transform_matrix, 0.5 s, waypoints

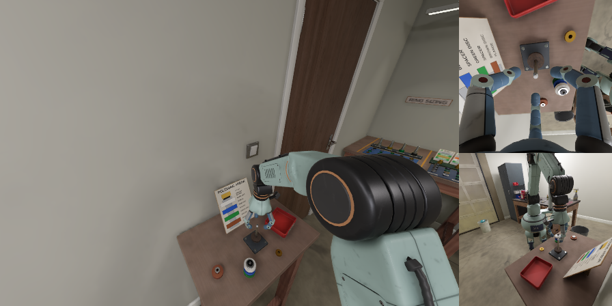R 509 52 137, 0 1 -100, -99 11 0, 57, tips 0 -36 147, 32 18 146, -32 18 147. Base. Camera 64 203 702, 89 -6 -45, -7 -100 0
matrix: -0.108 -0.994 0.003 0.509 -0.994 0.108 0.006 0.052 -0.007 -0.003 -1.000 0.137; gripper: 0.057; thumb: 0.000 -0.036 0.147; index: 0.032 0.018 0.146; middle: -0.032 0.018 0.147
base: 0.000 0.000 0.000

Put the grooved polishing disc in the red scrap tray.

matrix: -0.108 -0.994 0.005 0.510 -0.994 0.108 0.003 0.051 -0.003 -0.005 -1.000 0.045
